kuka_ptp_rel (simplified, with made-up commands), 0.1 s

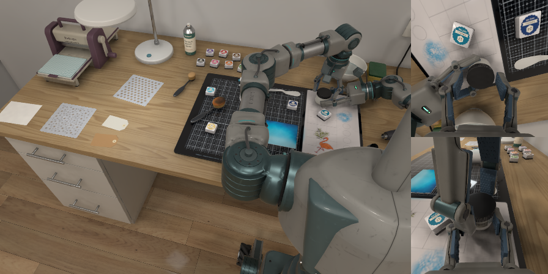R joints 81 20 -79 55 -38 62 -88, 629 35 27, -12 92 -36, 99 13 1, 45. L joints 100 11 -84 64 86 -94 -146, 628 38 62, 0 0 -100, 32 95 0, 61. Torso joints 198. Base. Camera -278 200 788, 61 21 -77, 30 -95 -2

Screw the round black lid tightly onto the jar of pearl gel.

R: PTP_REL {A1 -0.05, A2 -0.03, A3 0.00, A4 -0.06, A5 0.00, A6 0.01, A7 -0.04}
R: GRIP(30.0)
L: PTP_REL {A1 -0.30, A2 -0.16, A3 0.40, A4 -0.30, A5 -0.22, A6 -0.29, A7 11.96}
